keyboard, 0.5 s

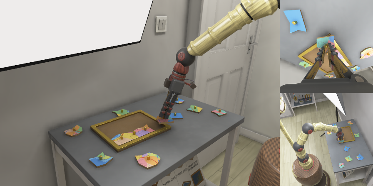R 119 451 931, -28 96 -2, 8 1 -100, 10. Base. Camera 529, 0 35 94, 100 -1 0

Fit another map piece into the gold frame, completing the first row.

> a33 f12 s7 q22 x3
